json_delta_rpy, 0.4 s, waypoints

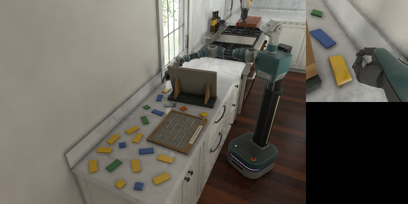R 649 -551 66, 15 18 -97, 92 -38 7, 0, tips 33 78 94, 29 110 121, 5 41 64, -10 37 59, -22 38 55. Base. Camera 1672 1039 1110, -39 -74 -55, -86 50 -6

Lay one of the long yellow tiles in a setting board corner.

{"arm": {"position": {"x": 31.2, "y": 47.2, "z": -31.2}, "rotation": {"roll": 3.5, "pitch": 5.2, "yaw": 0.2}, "thumb": {"thumb_x": 0.3, "thumb_y": -0.2, "thumb_z": 0.1}, "index": {"index_x": 0.2, "index_y": -0.5, "index_z": 0.0}, "middle": {"middle_x": 0.0, "middle_y": 0.0, "middle_z": -0.1}, "ring": {"ring_x": -0.1, "ring_y": 0.2, "ring_z": 0.1}, "little": {"little_x": 0.2, "little_y": 0.1, "little_z": 0.0}}, "base": {"forward": 0.1, "left": -0.1, "turn_left": 0.0}}
